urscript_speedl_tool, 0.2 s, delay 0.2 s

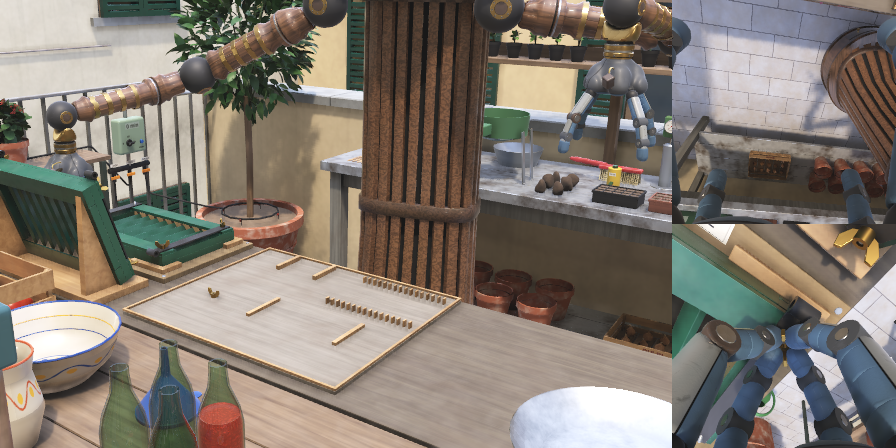R -751 637 2041, 1 100 0, -71 1 71, 10, tips 0 -14 179, 15 0 178, 1 15 179, -14 0 179. L 591 323 1584, 0 100 0, -95 0 -31, 195, tips 0 110 179, 110 0 179, 0 -110 179, -110 0 179. Base. Camera 728, 0 31 95, 100 -1 0

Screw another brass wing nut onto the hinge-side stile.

speedl(in_tool([-0.005, 0.001, 0.002, -0.01, -0.02, 1.64]), a=5) # right
rq_move(255) # right
set_thumb([0.000, 0.000, 0.000]) # right
set_index([0.000, 0.000, 0.000]) # right
set_middle([0.000, 0.000, 0.000]) # right
set_ring([0.000, 0.000, 0.000]) # right
speedl(in_tool([0.002, 0.000, 0.001, 0.00, 0.00, 0.00]), a=5) # left
rq_move(0) # left
set_thumb([0.000, 0.000, 0.000]) # left
set_index([0.000, 0.000, 0.000]) # left
set_middle([0.000, 0.000, 0.000]) # left
set_ring([0.000, 0.000, 0.000]) # left
set_base([0.000, 0.000, 0.00])
